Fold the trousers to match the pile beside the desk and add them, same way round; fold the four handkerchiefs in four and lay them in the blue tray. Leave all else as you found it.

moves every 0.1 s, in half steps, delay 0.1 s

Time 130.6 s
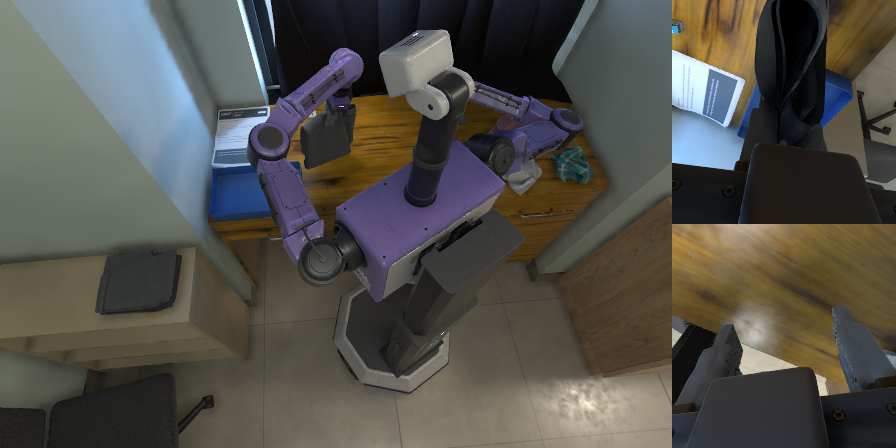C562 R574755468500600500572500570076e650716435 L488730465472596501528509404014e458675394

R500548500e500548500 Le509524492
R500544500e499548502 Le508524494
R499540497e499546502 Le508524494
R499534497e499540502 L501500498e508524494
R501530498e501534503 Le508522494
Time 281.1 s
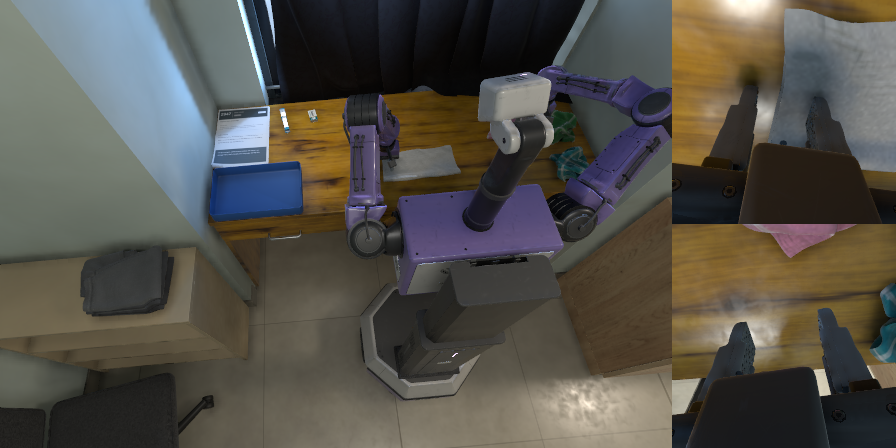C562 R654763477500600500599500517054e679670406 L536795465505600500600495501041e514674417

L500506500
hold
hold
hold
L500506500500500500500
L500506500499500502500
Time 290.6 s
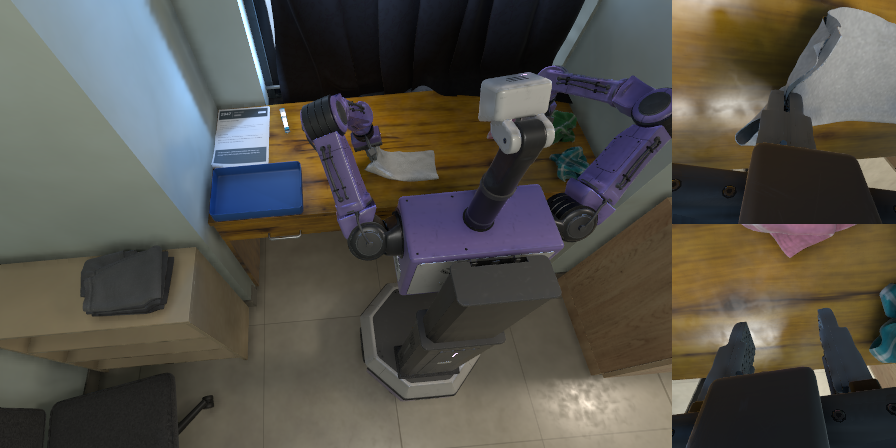C562 R654763477500600500599500517054e679670406 L526777465524597502597476508002e492666407

L568462506497500528500
L568470504497500528500
L568482504499500529500
L568490504499500529500
L566492505499500527500
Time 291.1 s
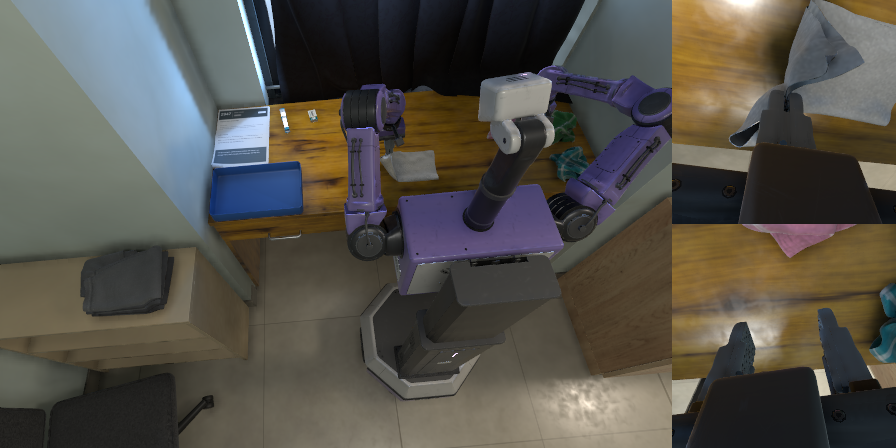C562 R654763477500600500599500517054e679670406 L540770466504600500600496508002e515661406

L547494503498500518500
hold
L506500500
hold
hold
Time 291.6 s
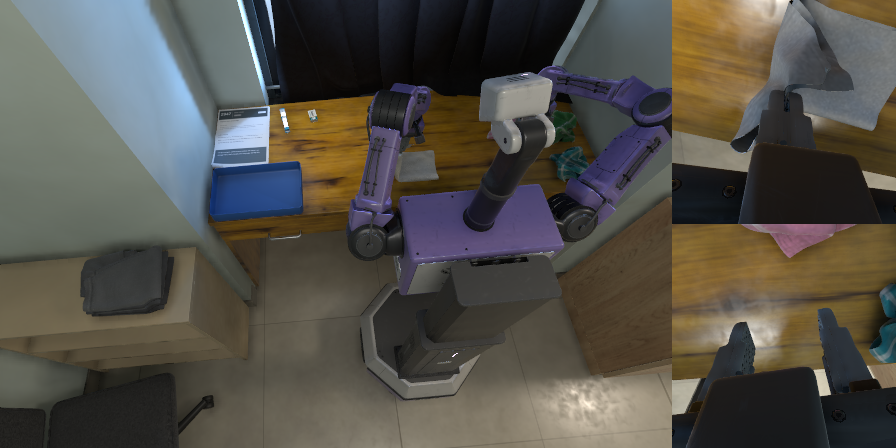C562 R654763477500600500599500517054e679670406 L549768467491600499599509508002e528663406

hold
hold
hold
Le483502507
Le454508518
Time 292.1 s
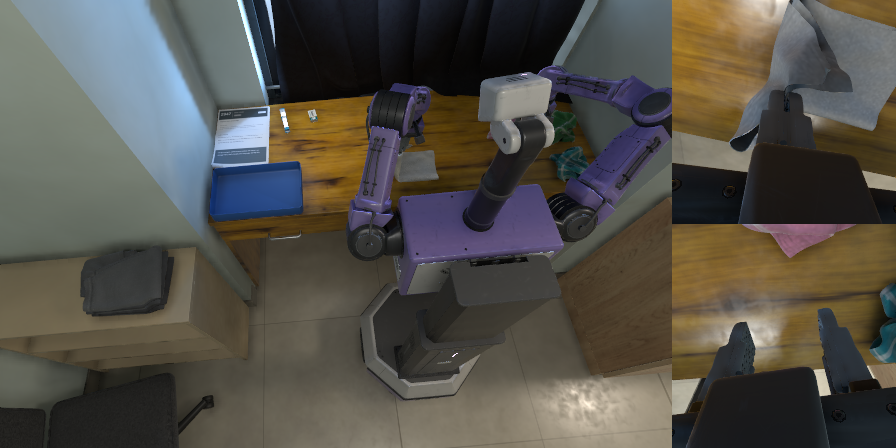C562 R654763477500600500599500517054e679670406 L549769467491600499599509508002e527663406

Le425516528
Le411526534
Le406536536
Le406546534
Le409556533
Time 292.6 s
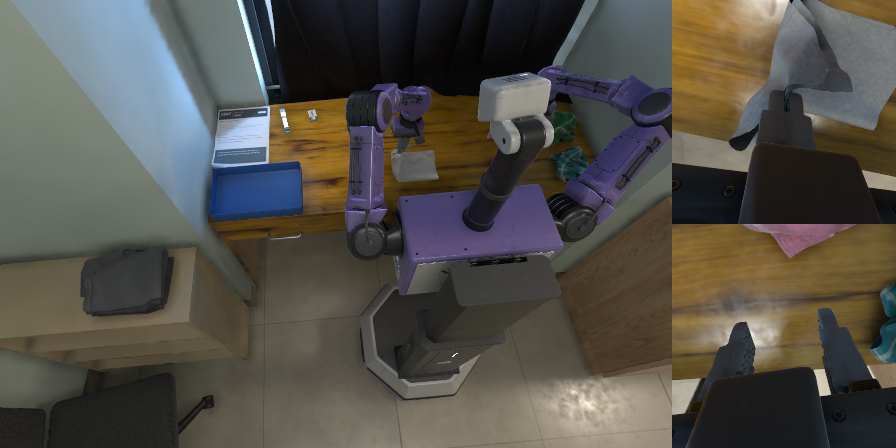C562 R654763477500600500599500517054e679670406 L549769467491600499599509508002e514666411

L500500500e413566532
Le420576530
Le425584528
Le435590525
L500500500501500503500e446594522
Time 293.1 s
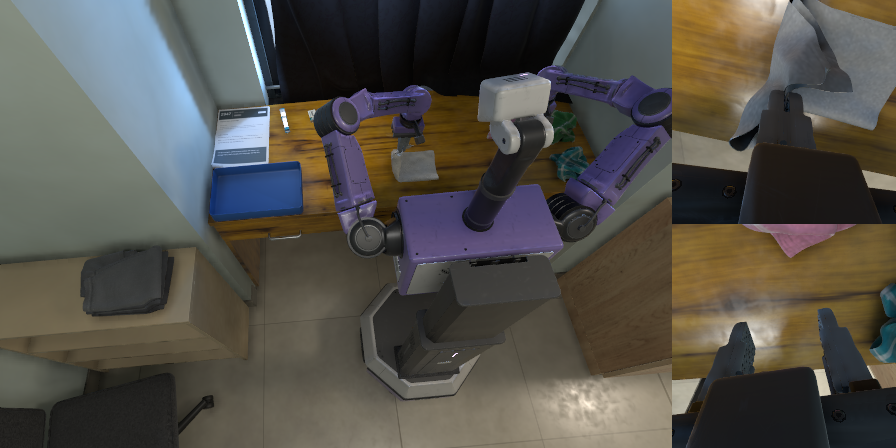C562 R654763477500600500599500517054e679670406 L549769467491600499599509508002e492684419

L516504501501502511500e494570523
L540512501500504519500e550538527
L561516499499506527500e596512528
L570518498498506531500e616504524
L569526495500506532500e621508517
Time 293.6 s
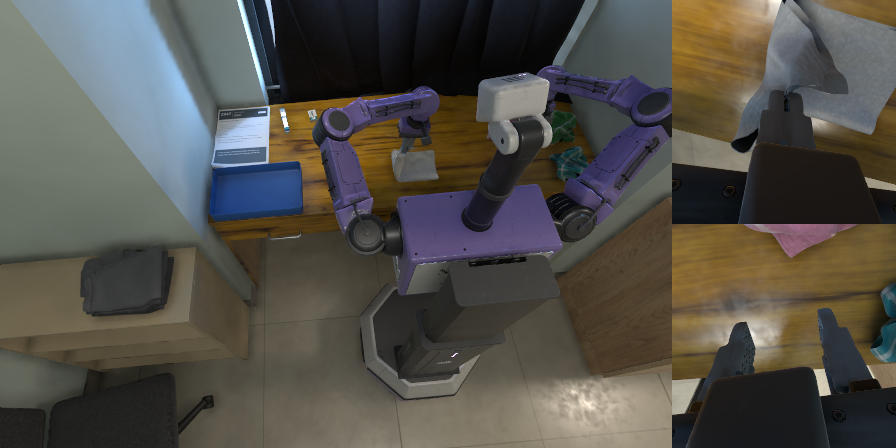C562 R654763477500600500599500517054e679670406 L556770467480598499598520506002e502693424

L562534497501508530500e618520512
L558540498501508530500e616538507
L557542500499506529500e610550499
L542532499499504521500e583544498
L525518500
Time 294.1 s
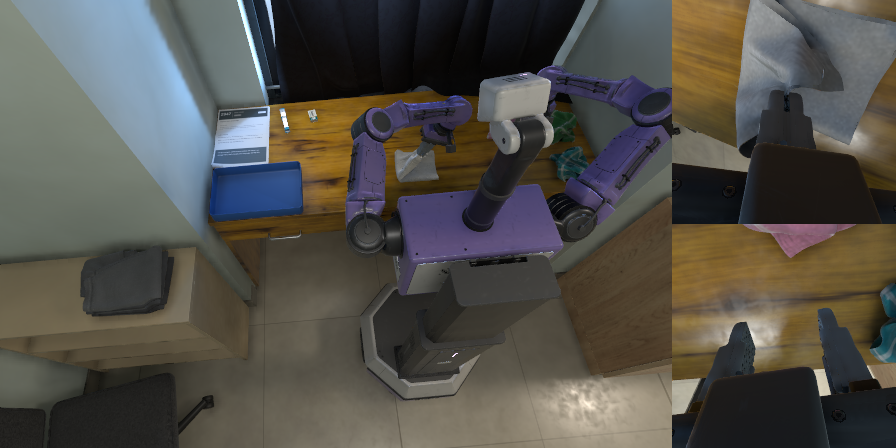C562 R654763477500600500599500517054e679670406 L568777467460592499592540502002e522698426

hold
hold
hold
hold
hold
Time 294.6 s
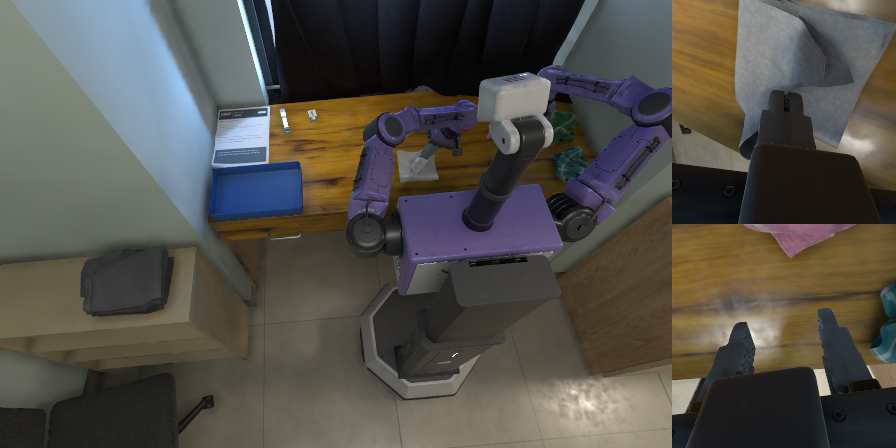C562 R654763477500600500599500517054e679670406 L571779467456590499590544501002e528702426

hold
hold
hold
hold
L501498498506488500500
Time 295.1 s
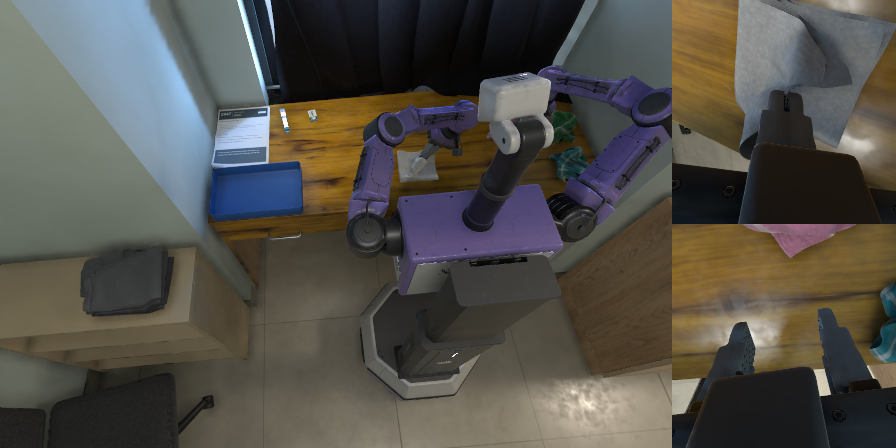C562 R654763477500600500599500517054e679670406 L571779467456590500590544501002e528702426

L501498498512476502500
L501498498516466501500
L500498500516464501500
L500498500517462499500
L500498500517462499500e503492497
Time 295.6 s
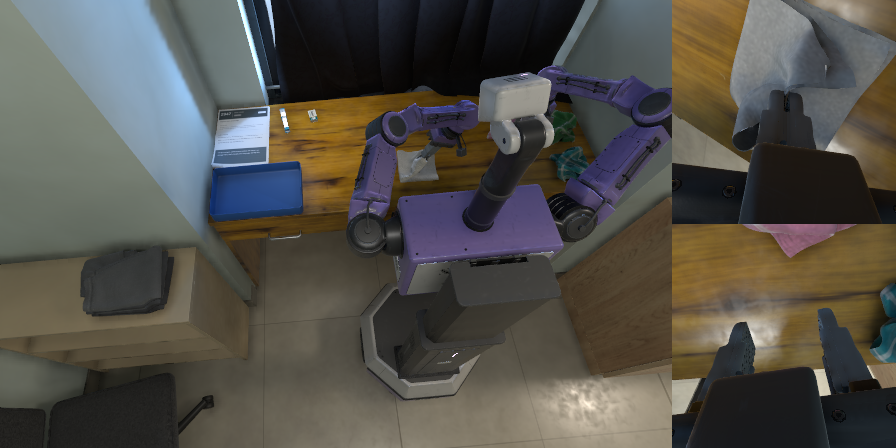C562 R654763477500600500599500517054e679670406 L571779467456590499587544522002e529700425

L500496500519462500500
L498498499517464499500
L500498500517464499500
L500498500517464499500
L500498500516462501500
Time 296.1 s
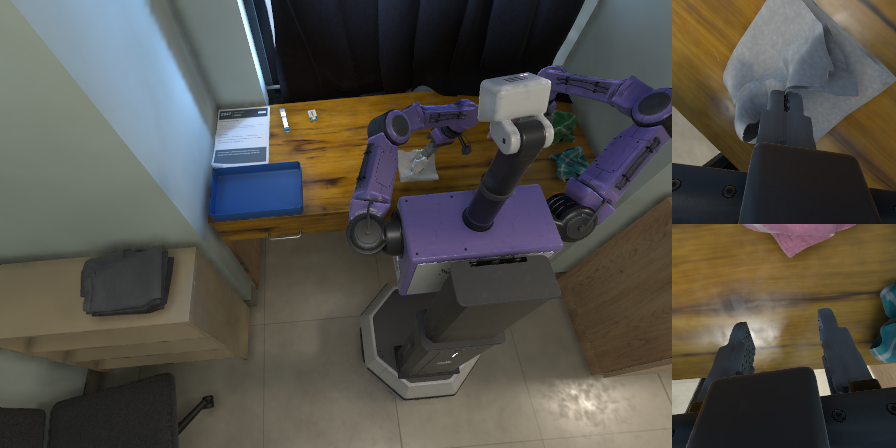C562 R654763477500600500599500517054e679670406 L571779467456590499578539550002e530697424

L501498498516464501500e505496497
L500498500513476500500
L500498500506488500500
hold
hold
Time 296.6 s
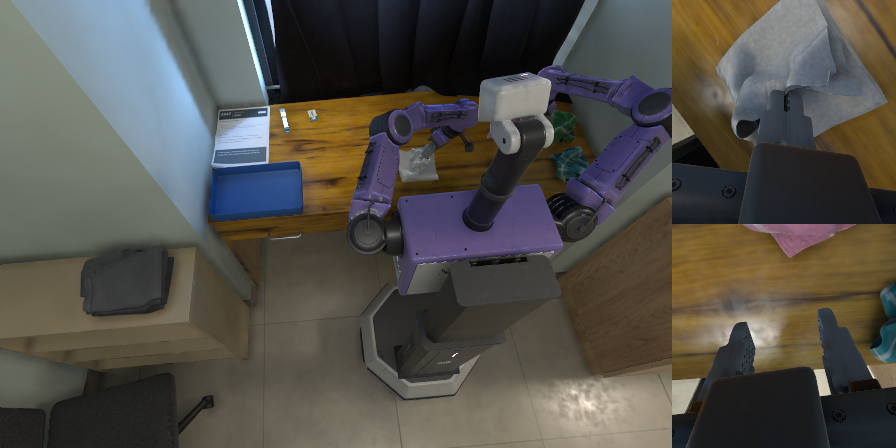C562 R654763477500600500599500517054e679670406 L571778467456590498566533567002e531696424

hold
hold
hold
L507514498494512500500
L512528496490522499500
L517538493485530499500
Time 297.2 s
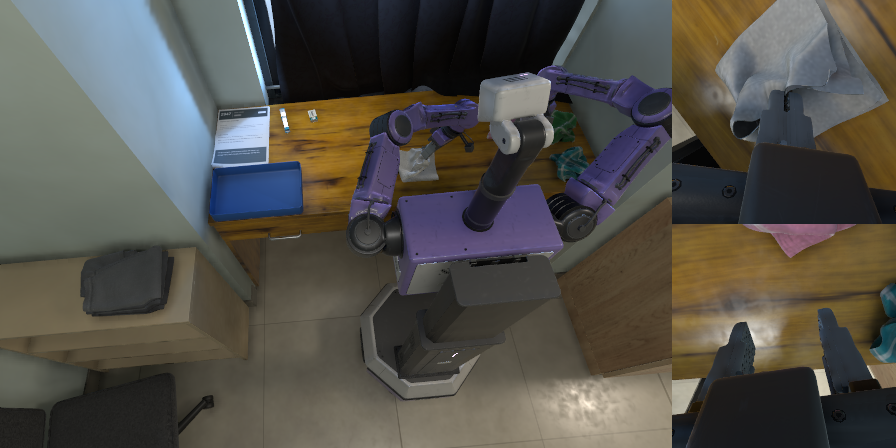C562 R654763477500600500599500517054e679670406 L571779467456590498568535564002e532697424

L519540494484532499500
L518534496484534499500
L515526499485532499500
L513520500487532500500
L513520500487530500500
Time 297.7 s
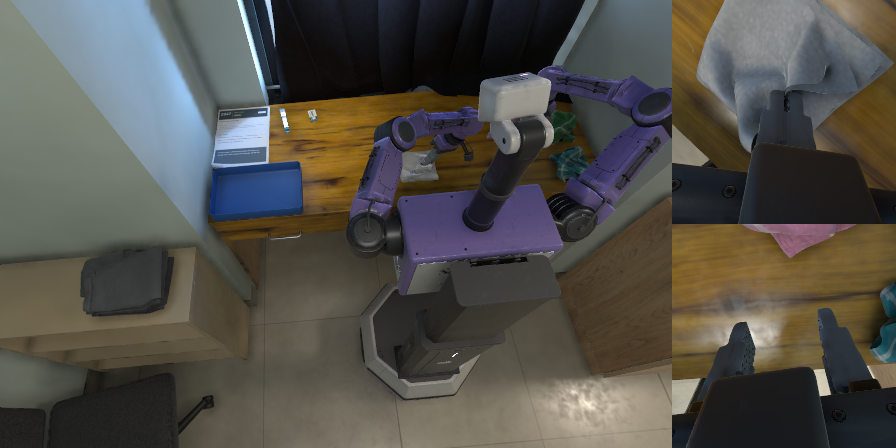C562 R654763477500600500599500517054e679670406 L575787466456590498582541540002e535704424

L513520498488530498500
L515518501488530498500e506524500
L512516502488528498500e502526501
L509514505487528500500
L507514504487526500500
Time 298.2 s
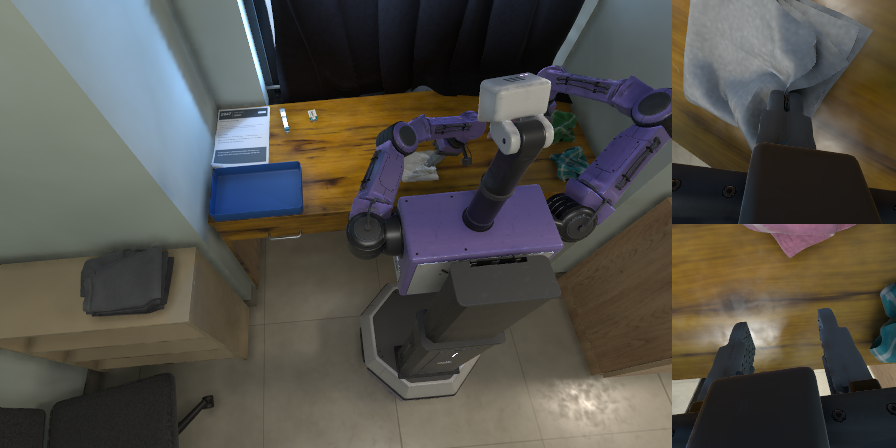C562 R654763477500600500599500517054e679670406 L578791466456590499588543520002e537708424

L507512504489526501500
L505510504492518499500
hold
hold
hold
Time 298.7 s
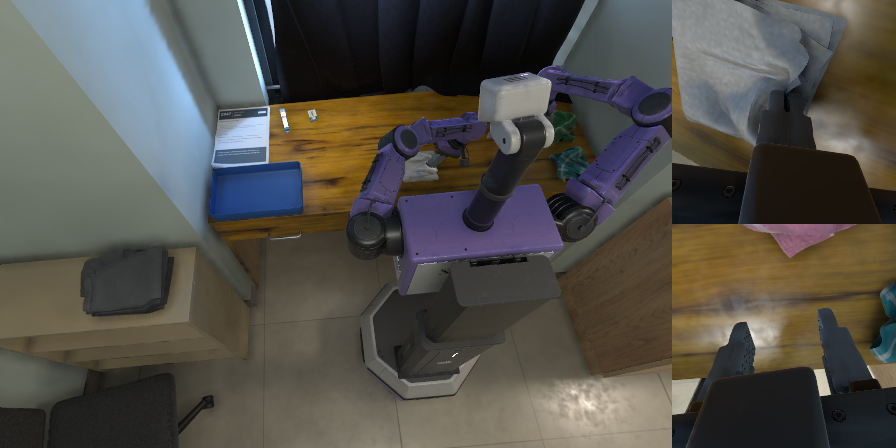C562 R654763477500600500599500517054e679670406 L579793467456590500590544504002e538712424

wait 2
L500498500499500496524
L500498500499500491500
L500498500500500487500
L500496500501500485500
L502496501501500484500
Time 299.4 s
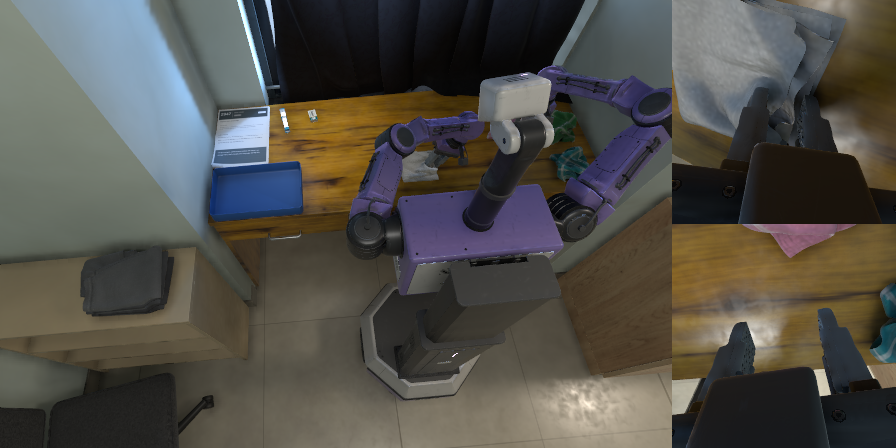C562 R654763477500600500599500517054e679670406 L579793467461592500592539504026e536711425

L502496501501500485500
L500498500499500489500
hold
hold
hold
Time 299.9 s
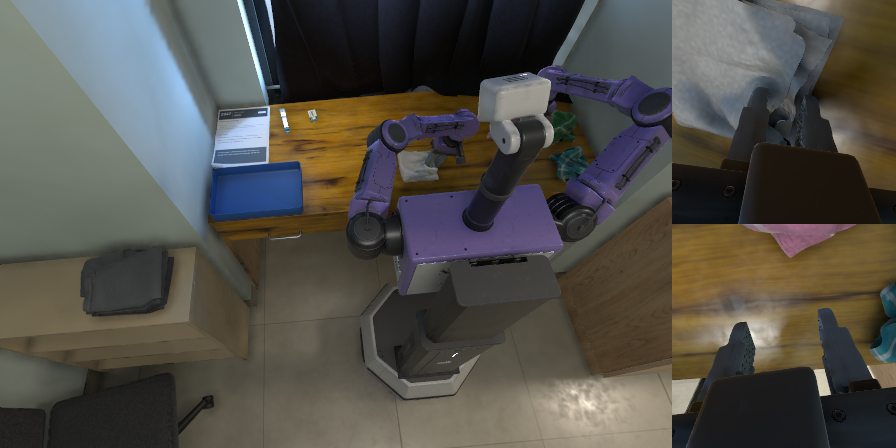C562 R654763477500600500599500517054e679670406 L579792467469595500595531504026e530709426

L505500491501500492500
L510502482499500483500e462494506
L512502477499500477500e453494510
L513502475499498477500e453494508
L515500473500498481500e465494505
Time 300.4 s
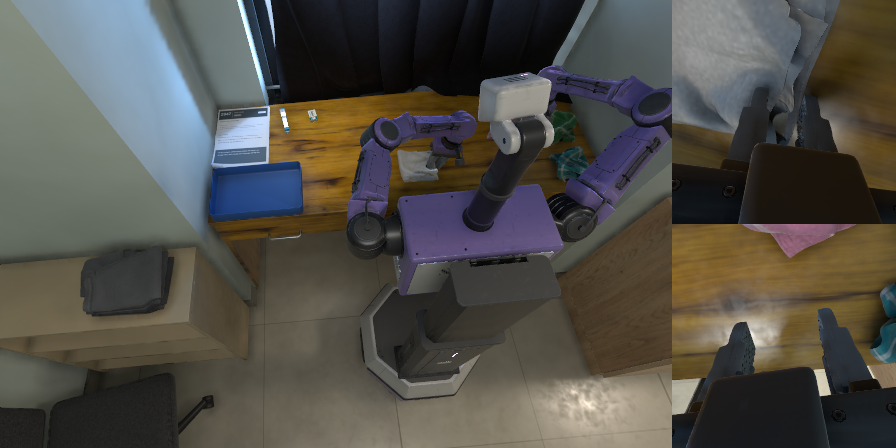C562 R654763477500600500599500517054e679670406 L581792464479598500598521504026e524708427

L518500472500500487500
L520500471499500489500
L520500473501500492500
L518500472501500492500
L518502472501500492500
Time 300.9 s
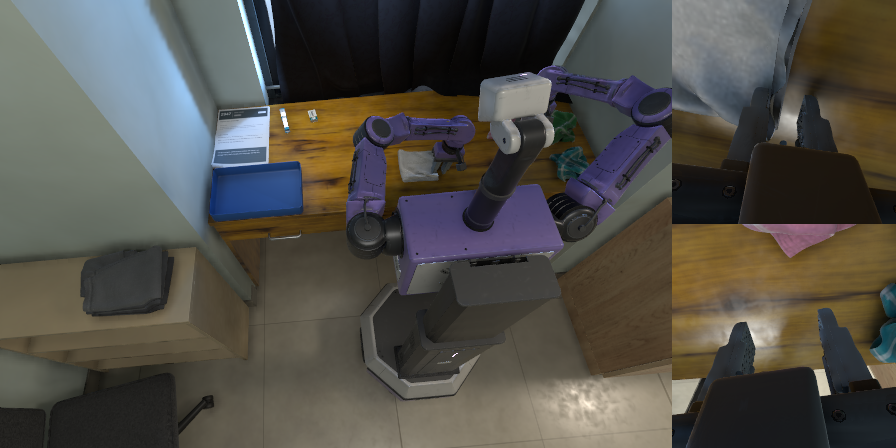C562 R654763477500600500599500517054e679670406 L585792458487599500599513505026e521706427

L518502472498500493500
L517500474
L515498473499500496500e496502501
L515498473
L515500473499500496500
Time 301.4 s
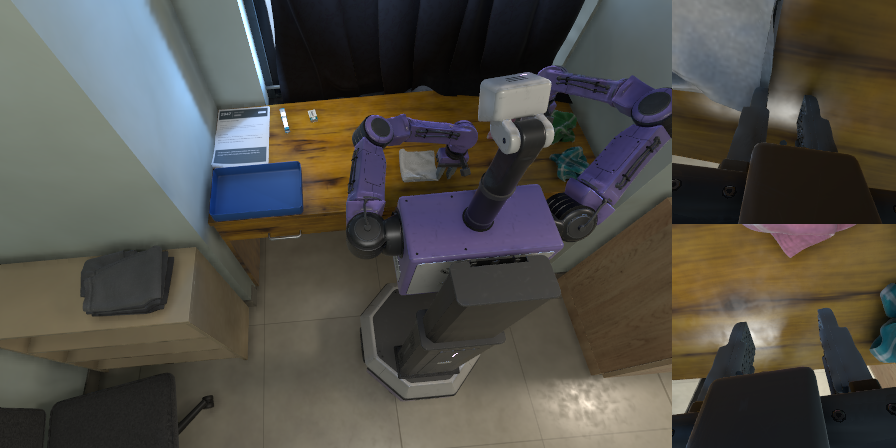C562 R654763477500600500599500517054e679670406 L589792452491600500600509505026e520706427

L514496477499500496504
L508476482500498494500
L501452490501496492500
L496436492499494489500e461466498
L489434494500494487512
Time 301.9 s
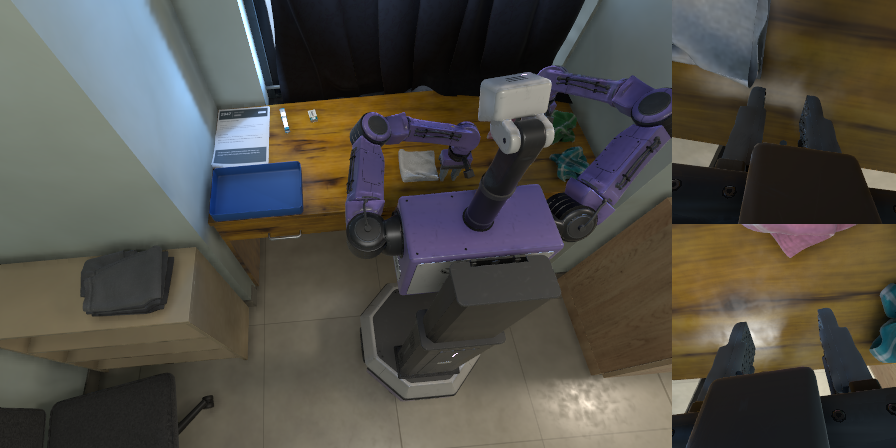C562 R654763477500600500599500517054e679670406 L590788449496600500600504506030e518703427

L460448501
L427466510e425474492
L404480517e407486488
L393486517e406490484
L391486519e406494479
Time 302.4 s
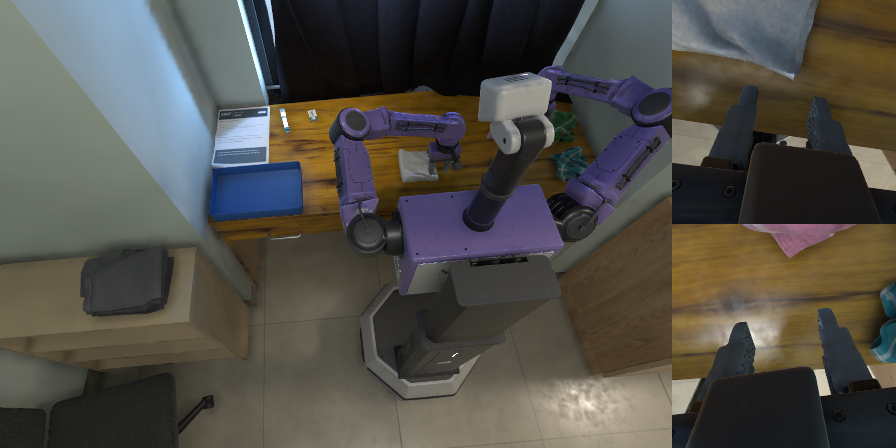C562 R654763477500600500599500517054e679670406 L576778450501600500600499508042e500697425

L393486517
L393486517
L400488515e420496467
L429490510
L463496504
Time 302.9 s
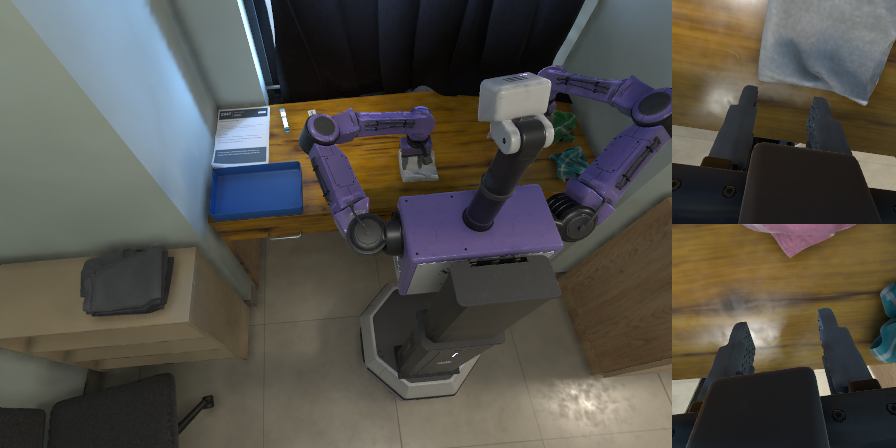C562 R654763477500600500599500517054e679670406 L556776453501600500600499508042e485695420

hold
hold
hold
hold
L494526523501504498500
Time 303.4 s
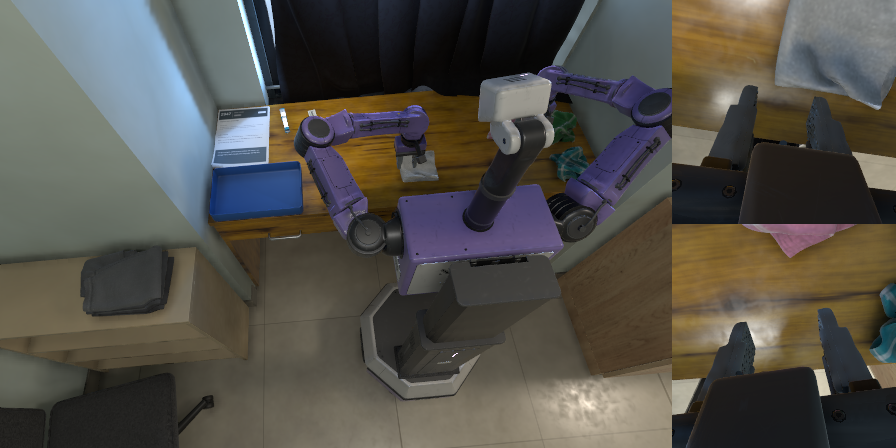C562 R654763477500600500599500517054e679670406 L553775454500600500600500508042e481695418

L492552548500508494500
L491576566501512492500
L490580568501512492500e510568516
L492572548e507558511
L496560524501504496500
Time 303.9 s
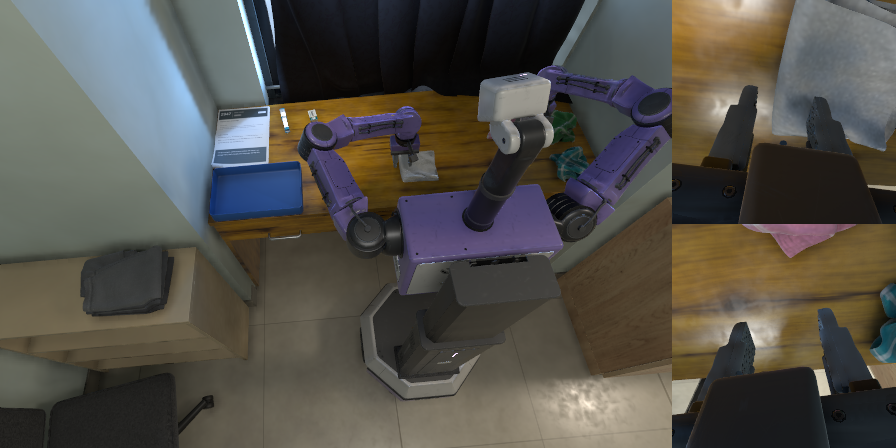C562 R654763477500600500599500517054e679670406 L551789465505600500600495502042e483706421

L498538506
L499518502
hold
hold
hold
hold
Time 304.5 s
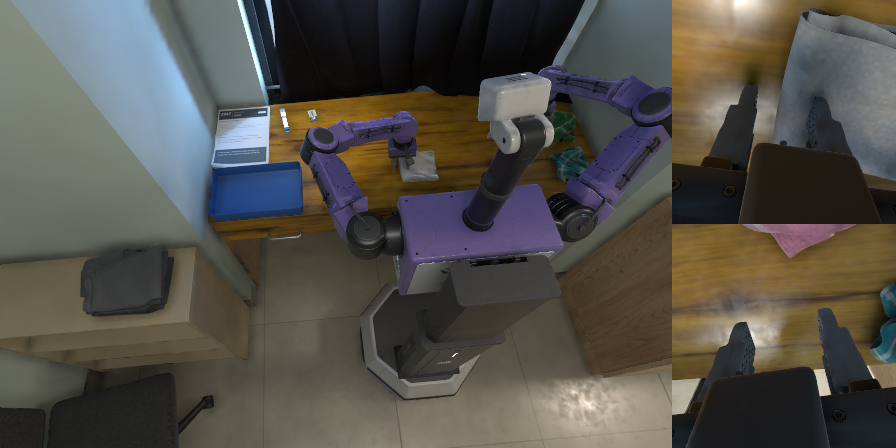C562 R654763477500600500599500517054e679670406 L551794466505600500600495501042e483709422

L500502500
L500504500
L500508500
L500508500
L501508498
L501508498
L501508498
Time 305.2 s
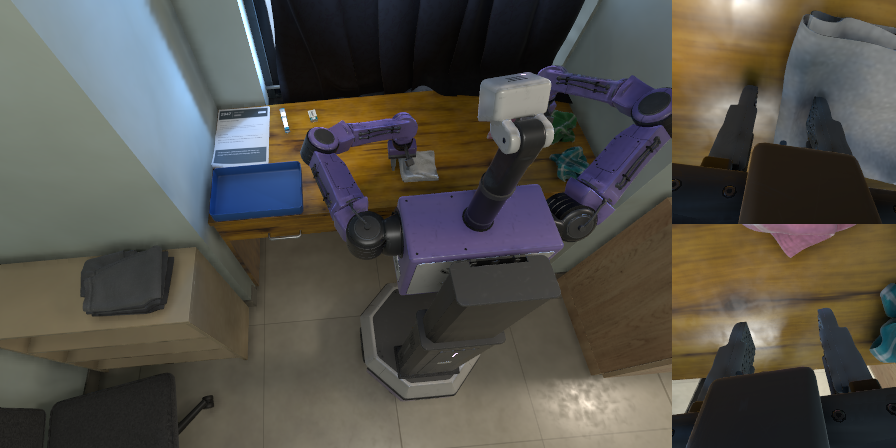C562 R654763477500600500599500517054e679670406 L551795466505600500600495501042e484709422

hold
hold
L500508500498500499492
hold
L502506501
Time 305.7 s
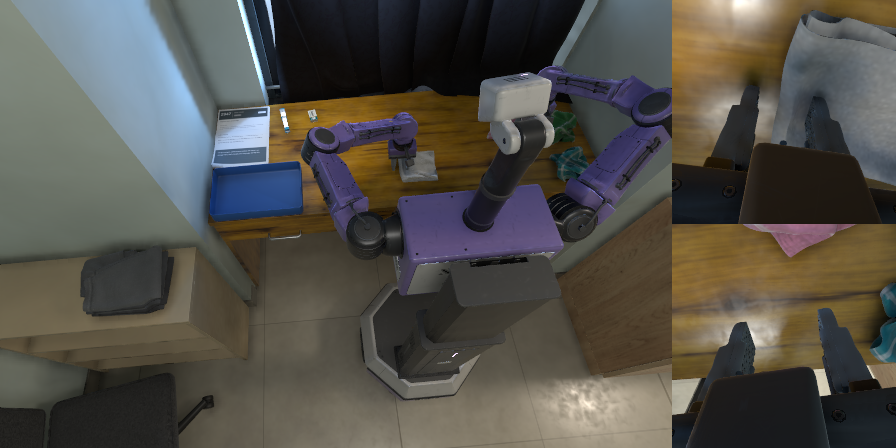C562 R654763477500600500599500517054e679670406 L551795466505600500600495501034e484709422

hold
L500506500501500498492
hold
hold
hold
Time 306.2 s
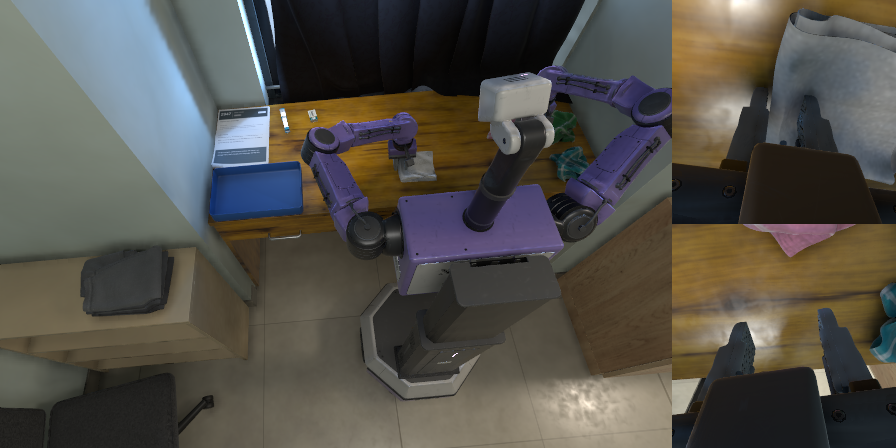C562 R654763477500600500599500517054e679670406 L551795466506600500600494501027e484710422

L500506500499500502493
hold
hold
hold
L498508499500500500491
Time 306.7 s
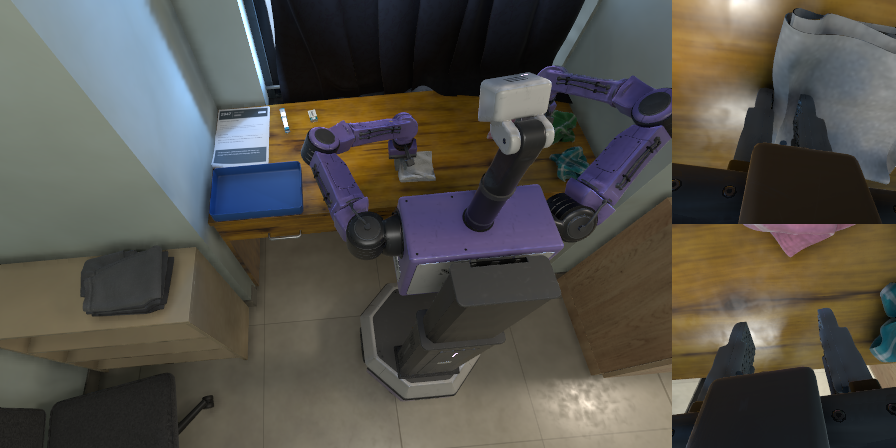C562 R654763477500600500599500517054e679670406 L552795466505600500600495501020e484709422

hold
L498508499
hold
L498506499499500502494
L498506499499500502494
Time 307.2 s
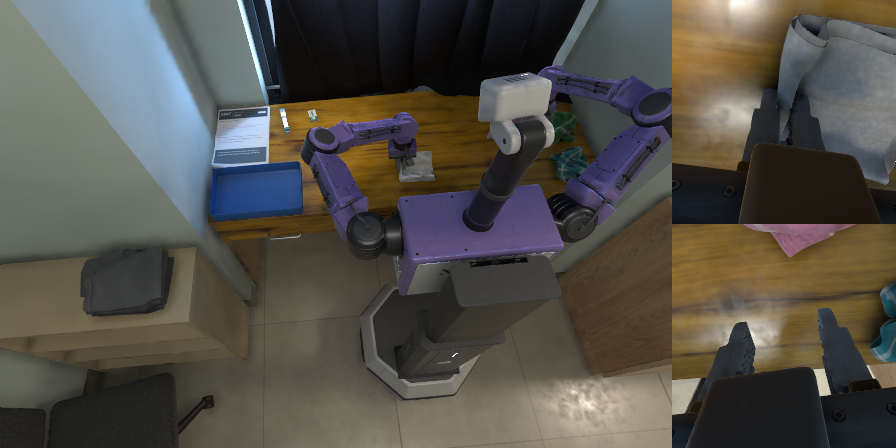C562 R654763477500600500599500517054e679670406 L552795466506600500600494501007e484709422

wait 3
L499508497
hold
L499506497
L498506499500500500490
hold
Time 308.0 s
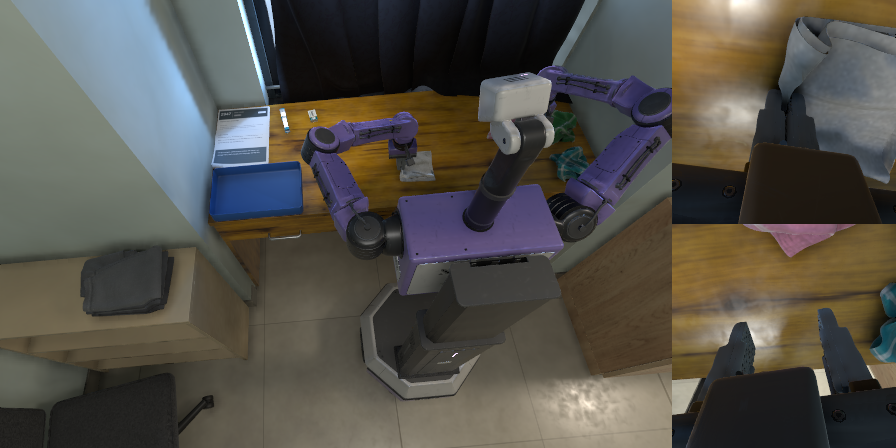C562 R654763477500600500599500517054e679670406 L552794466505600500600495501006e484709422

L498508499
hold
hold
L498506499
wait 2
L498500499501500498500
L494496500501500492500
L487490500499498483500
L485484499499498478500
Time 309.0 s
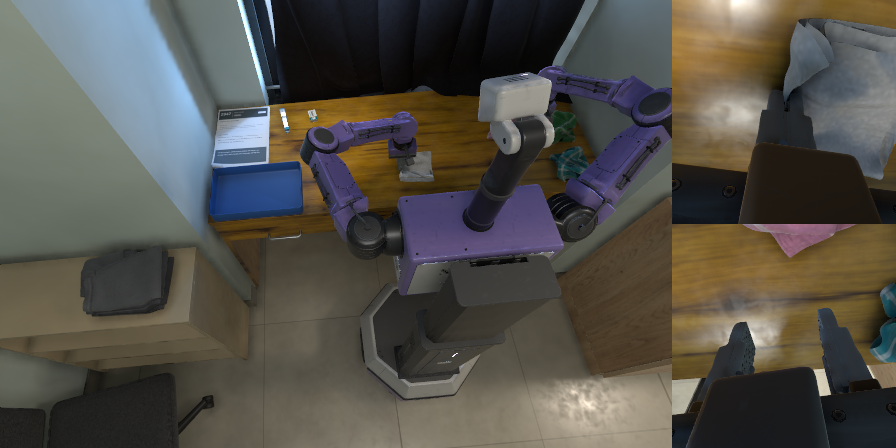C562 R654763477500600500599500517054e679670406 L551794466508600500600492501002e481709421

L482478498500498475500
L478474497501500473500
L472470497501500471500
L465470497500500468500
L463468496500500468500e434520451
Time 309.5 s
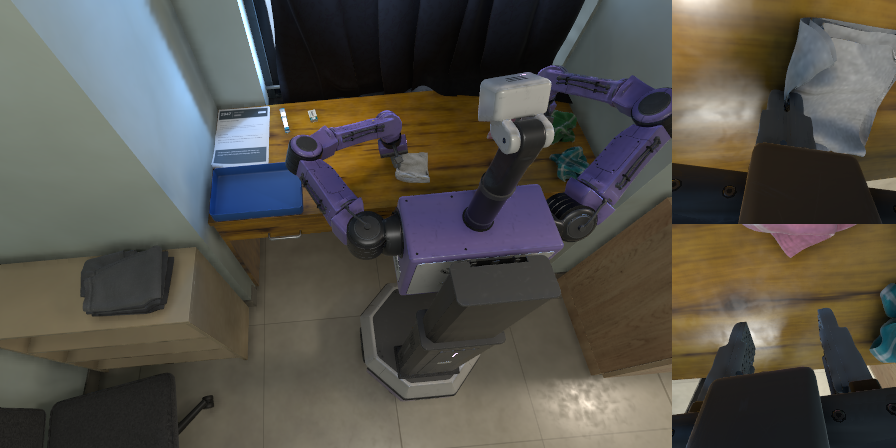C562 R654763477500600500599500517054e679670406 L547790466525597501597475501002e472710415

L461470496500500468500e441522449
L465470497499500470500e449522451
L475478498501500479500
hold
hold
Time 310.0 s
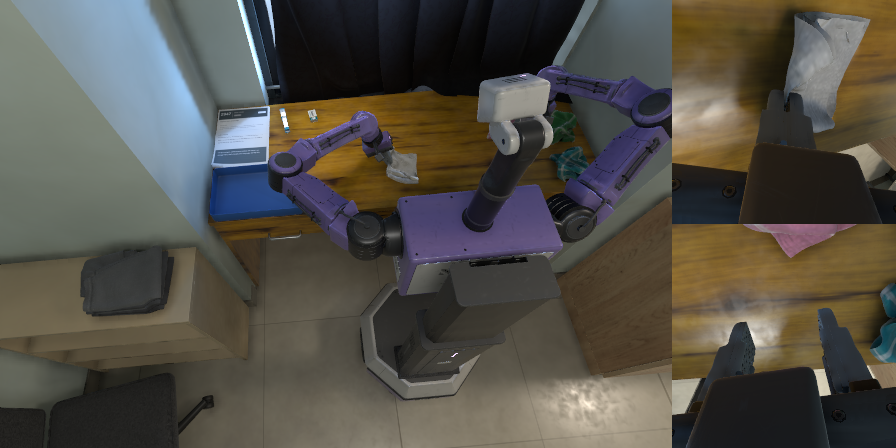C562 R654763477500600500599500517054e679671406 L540783465545589501589455501002e460714405

hold
hold
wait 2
L501502498
hold
hold
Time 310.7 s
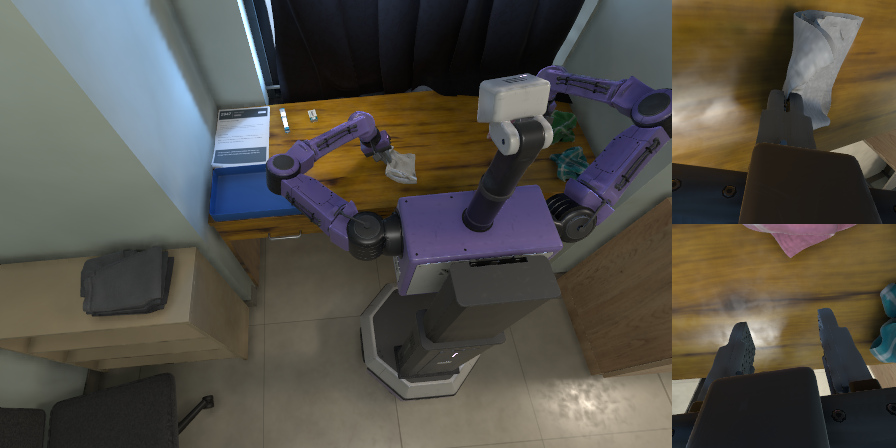C562 R654763477500600500599500517054e679671406 L539783465546589501589454501002e459714404

hold
L481472500498500506500
L463442498497502514500
L448418498499502521500
L441414495499500523500
L434420495498490518500e482460473
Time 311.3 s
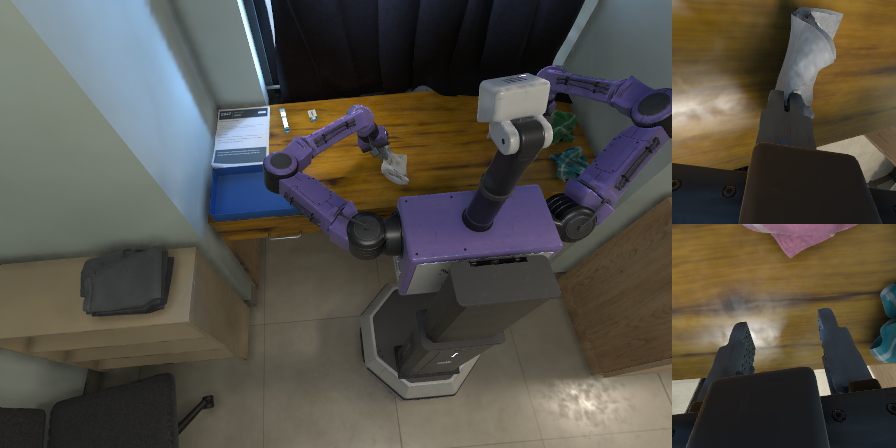C562 R654763477500600500599500517054e679671406 L533774464539592500592461501002e457707401

L426428494497478516500e475466462
L422434493496470513500e472474457
L418436492496466511500e471476453
L420438493496464511500e475476454
L418438492498464512500e477478454
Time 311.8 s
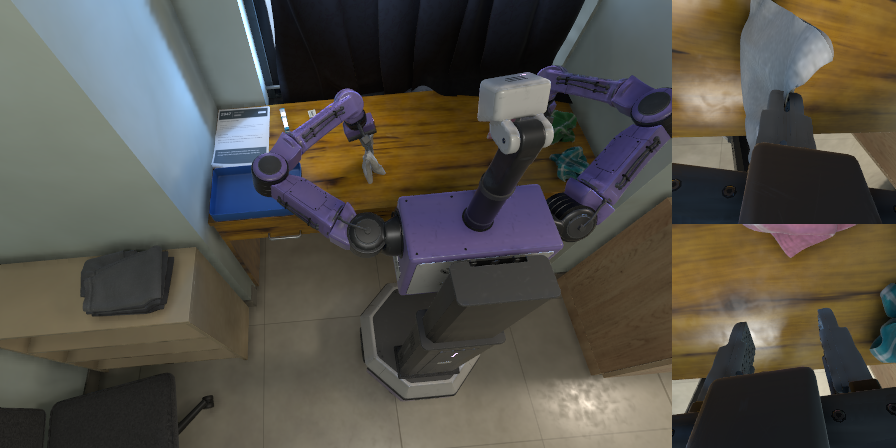C562 R654763477500600500599500517054e679670406 L518759463529596504594471518002e451701392

L420438493497464514500e480480458
L418442492496464511500e482488460
L412458492497464509500
L402478491496462505500
L396492491497462503500
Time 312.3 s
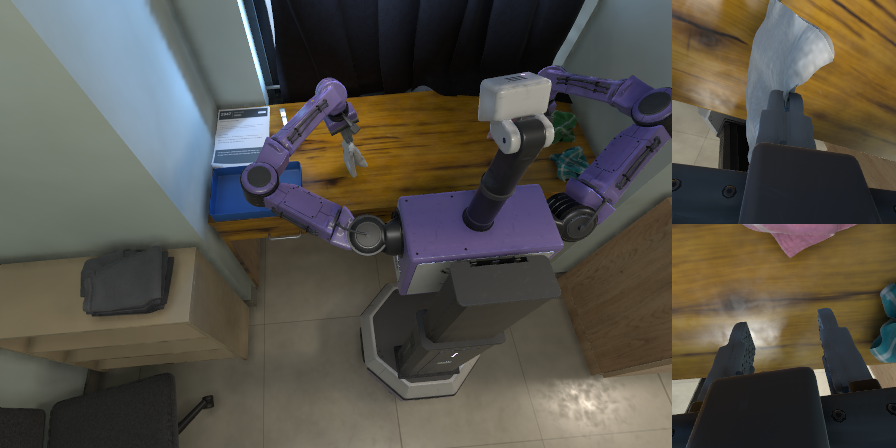C562 R654763477500600500599500517054e679670406 L500747461520598509588478543002e447699382

L394498490497460503500
L394498490499460504500
L394498490499460504500
L394498490499462502500
L394498490497462501500
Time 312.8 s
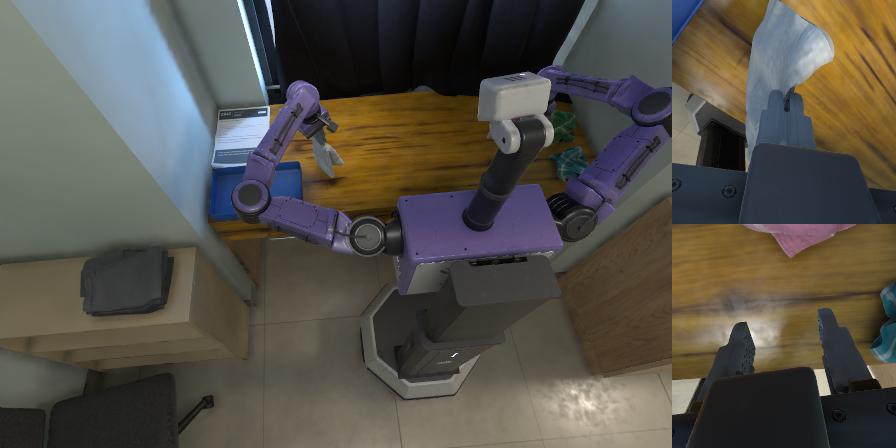C562 R654763477500600500599500517054e679670406 L477746459515598513572480567002e443702372

L392498489497462501500
L394498490497460503500
L394498490499460504500
L396498489499460504500
L396498489499462502500
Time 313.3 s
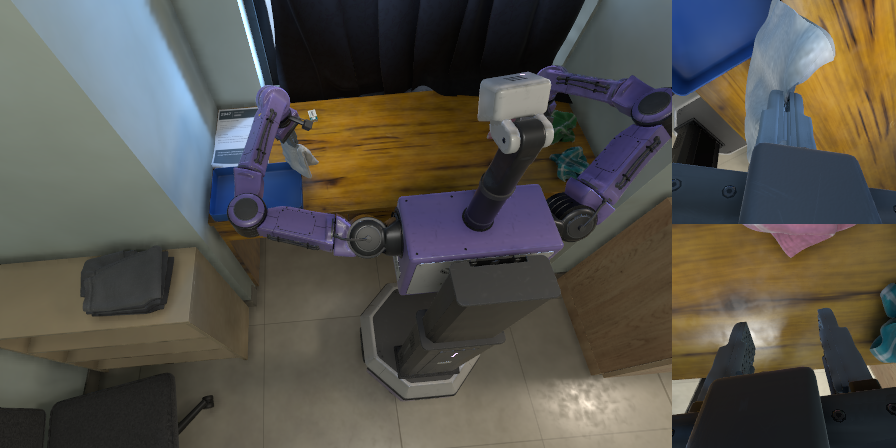C562 R654763477500600500599500517054e679670406 L454746457510598515550482585002e441705365

L399500487499464502500
L399504487500464500500
L401504488500464500500
L401502488500464500500
L403502487499464502500
